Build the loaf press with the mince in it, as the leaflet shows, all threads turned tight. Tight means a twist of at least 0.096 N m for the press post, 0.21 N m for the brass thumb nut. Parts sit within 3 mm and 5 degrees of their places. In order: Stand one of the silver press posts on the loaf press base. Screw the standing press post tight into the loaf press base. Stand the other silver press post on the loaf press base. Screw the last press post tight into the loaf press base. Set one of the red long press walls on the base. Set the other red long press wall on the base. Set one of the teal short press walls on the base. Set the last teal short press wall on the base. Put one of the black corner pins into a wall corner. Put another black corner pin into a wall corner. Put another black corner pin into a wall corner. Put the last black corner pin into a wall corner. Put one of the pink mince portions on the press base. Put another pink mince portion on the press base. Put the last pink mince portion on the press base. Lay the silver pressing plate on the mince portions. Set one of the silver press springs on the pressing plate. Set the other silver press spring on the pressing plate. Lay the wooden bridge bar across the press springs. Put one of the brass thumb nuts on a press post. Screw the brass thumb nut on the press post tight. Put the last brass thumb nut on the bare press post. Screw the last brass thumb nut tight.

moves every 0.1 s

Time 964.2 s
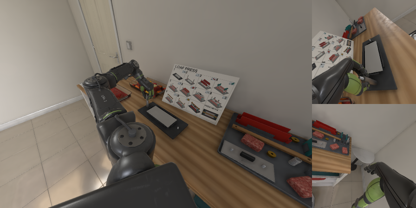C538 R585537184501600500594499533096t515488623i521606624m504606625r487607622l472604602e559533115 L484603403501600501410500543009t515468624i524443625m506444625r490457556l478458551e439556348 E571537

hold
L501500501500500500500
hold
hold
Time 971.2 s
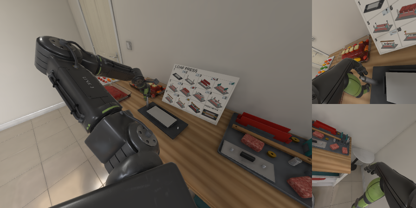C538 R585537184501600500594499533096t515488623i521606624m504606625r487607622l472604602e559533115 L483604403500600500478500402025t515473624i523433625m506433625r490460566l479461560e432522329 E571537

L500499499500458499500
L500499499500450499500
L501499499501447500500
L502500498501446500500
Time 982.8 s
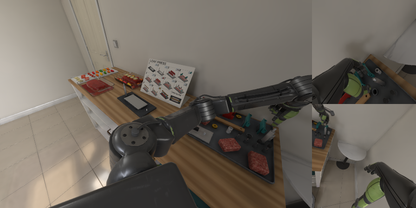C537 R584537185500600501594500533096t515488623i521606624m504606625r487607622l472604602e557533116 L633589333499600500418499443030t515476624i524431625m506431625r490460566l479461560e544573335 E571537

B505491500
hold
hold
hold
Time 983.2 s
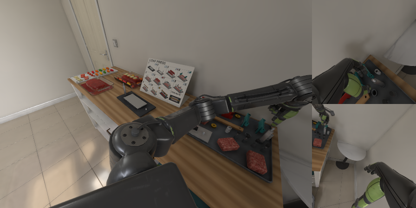C538 R584536185501600500594499533096t515488623i521606624m504606625r487607622l472604602e558532115 L634589333499600500418500443030t515476624i524431625m506431625r490460566l479461560e545573334 E571537

hold
hold
hold
hold
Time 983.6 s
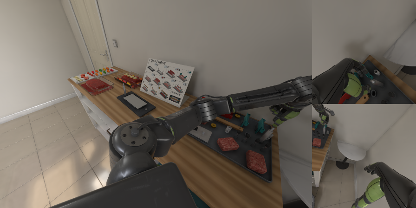C538 R585537184500600500594500533096t515488623i521606624m504606625r487607622l472604602e558533115 L634589333499600500418499443030t515476624i524431625m506431625r490460566l479461560e545572334 E571537

hold
hold
L498503498
L499507496500501499500
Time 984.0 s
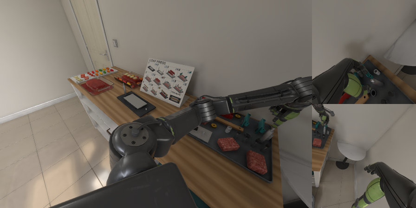C538 R584536184501600500594499533096t515488623i521606624m504606625r487607622l472604602e558533115 L634590332499600500418500443030t515476624i524431625m506431625r490460566l479461560e545573334 E571537

L499505497
hold
hold
hold
L499508500
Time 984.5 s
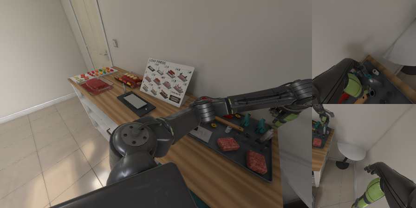C538 R584536184500600500594499533096t515488623i521606624m504606625r487607622l472604602e558533115 L634591331500600500417500444030t515476624i524431625m506431625r490460566l479461560e545574334 E571537

L500517499
L500523499499500500500
L500522500t500495500i499504500m501504500
L499521501
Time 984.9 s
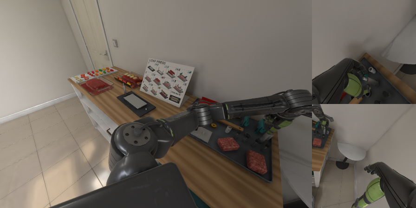C538 R585536184500600500594499533096t515488623i521606624m504606625r487607622l472604602e558533115 L635601331500600499417500444026t515473624i524432625m506433625r490460566l479461560e543579334 E571537

L498517501i500504500m500504500
L498509500t499496500i500504500m500505500
L499502500i500504500
Lt500496500i500504500m500505500
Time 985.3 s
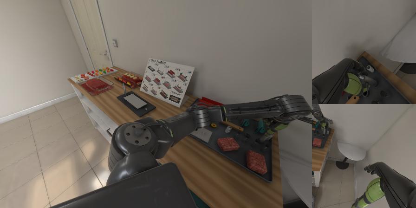C538 R584536184500600500594499533096t515488623i521606624m504606625r487607622l472604602e558533115 L634605331500600499417500444016t515469624i524437625m507438625r490460566l479461560e542582334 E571537

Lt500496500i500504500m500505500
Lt500496500i500504500m500505500
Lt500501500i500499500m500505500
Lt501495498i500502499m500501499
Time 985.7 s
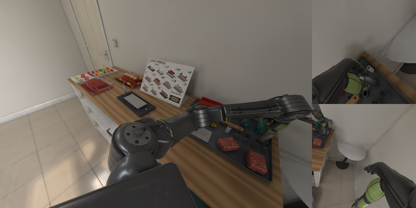C538 R585536184500600500594499533096t515488623i521606624m504606625r487607622l472604602e558533115 L635605331500600499417500444013t515469625i524439625m507442626r490460566l479461560e543582334 E571537

Lt501488496i499505498m499503497r500500498l500499498
Lt501488497i499505499m499502498r500500497l501500497
Lt501489497m500504498r500500497l501499497e499491505
Li499506498r500500497l501499497e497483510
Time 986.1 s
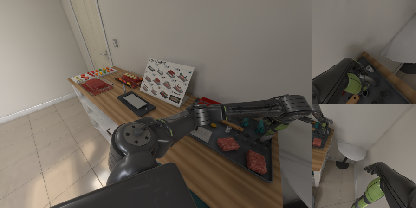C538 R584537184500600500594499533096t515488623i521606624m504606625r487607622l472604602e558533115 L635605331500600499417500444010t515465624i524439626m506442625r490460563l479461557e542580335 E571537

Lt501489497i499508498m500505498r500500497e497479511
Lr500500497l500500498e498480509
Lt501488496r500500497l500500498e497480508
Ll500500498e499480506
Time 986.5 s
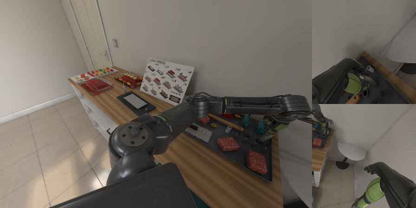C538 R585536184500600500594499533096t515488623i521606624m504606625r487607622l472604602e558533115 L634605331500600500417500444010t514466624i524440626m506442625r490460559l479460554e541571339 E571537

Lt502487496i498507497m500505498r500499497l500499498e499479505
Ll500499498e498482504
L499498501i498508497m500506498
Lt503486496r499499499l500499499
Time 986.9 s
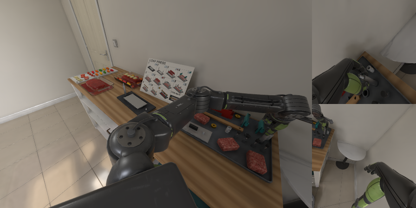C538 R585537184500600500594499533096t515488623i521606624m504606625r487607622l472604602e558533115 L635605331500600500417500443009t514466624i524440625m506442625r490459557l478459552e540565340 E571537

hold
Lt502485495r500499499
hold
L499495500i498509497m499506497r500498499
